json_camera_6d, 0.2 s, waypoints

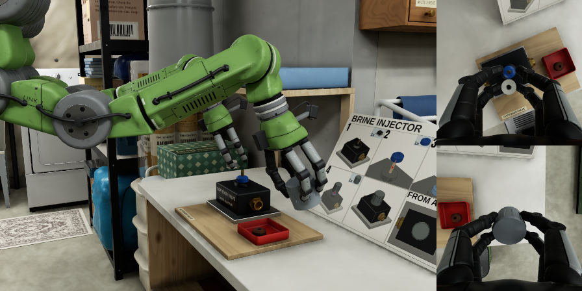R 156 80 783, 38 90 20, 42 3 -91, 35, tips 18 -26 146, 18 25 146, -18 25 146, -18 -25 146. L 49 34 1112, 43 88 19, 3 19 -98, 19, tips 19 18 146, 18 -17 146, -18 -20 148, -18 20 147. Base. Camera 403, -1 -98 -19
{"right": {"position": [0.156, 0.080, 0.783], "rotation": [0.825, -0.429, 0.367, 0.419, 0.028, -0.908], "gripper": 0.035, "thumb": [0.018, -0.026, 0.146], "index": [0.018, 0.025, 0.146], "middle": [-0.018, 0.025, 0.146], "ring": [-0.018, -0.025, 0.146]}, "left": {"position": [0.049, 0.034, 1.112], "rotation": [0.901, -0.429, -0.061, 0.025, 0.194, -0.981], "gripper": 0.019, "thumb": [0.019, 0.018, 0.146], "index": [0.018, -0.017, 0.146], "middle": [-0.018, -0.020, 0.148], "ring": [-0.018, 0.020, 0.147]}, "base": [0.000, 0.000, 0.000]}

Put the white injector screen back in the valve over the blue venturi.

{"right": {"position": [0.156, 0.080, 0.783], "rotation": [0.825, -0.429, 0.367, 0.419, 0.029, -0.908], "gripper": 0.020, "thumb": [0.018, -0.009, 0.141], "index": [0.023, 0.000, 0.137], "middle": [-0.013, 0.001, 0.137], "ring": [-0.013, 0.000, 0.136]}, "left": {"position": [0.076, 0.032, 1.113], "rotation": [0.899, -0.431, -0.071, 0.014, 0.191, -0.982], "gripper": 0.019, "thumb": [0.019, 0.018, 0.146], "index": [0.018, -0.018, 0.146], "middle": [-0.018, -0.014, 0.146], "ring": [-0.018, 0.013, 0.145]}, "base": [0.000, 0.000, 0.000]}
